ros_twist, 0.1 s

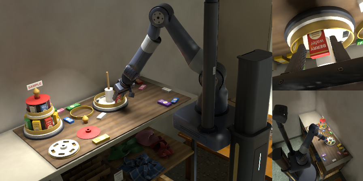R 533 240 86, 59 7 -81, -12 99 0, 50. Base. Camera -925 1080 890, 76 -50 -42, -57 -82 -6

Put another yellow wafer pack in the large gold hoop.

twist: {linear: {x: -0.005, y: -0.003, z: 0.101}, angular: {x: 0.00, y: 0.00, z: 0.00}}
gripper: {position: 0.050}
cmd_vel: {linear: {x: 0.000, y: 0.000}, angular: {z: 0.00}}
